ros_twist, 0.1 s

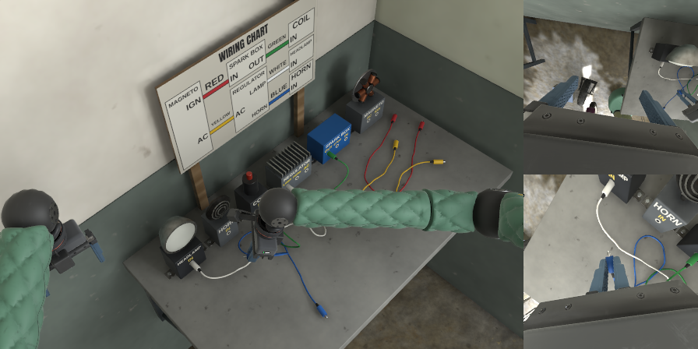R 746 50 115, 18 29 -94, 84 -55 -1, 11. L 822 422 352, 0 0 -100, 0 -100 0, 110. Base. Camera 165 376 1288, 52 -33 -79, -60 -80 -6

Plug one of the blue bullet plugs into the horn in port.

right_twist: {linear: {x: 0.108, y: -0.019, z: -0.065}, angular: {x: -0.02, y: -0.02, z: -1.32}}
right_gripper: {position: 0.000}
left_twist: {linear: {x: 0.000, y: 0.000, z: 0.000}, angular: {x: 0.00, y: 0.00, z: 0.00}}
left_gripper: {position: 0.110}
cmd_vel: {linear: {x: 0.000, y: 0.000}, angular: {z: 0.00}}
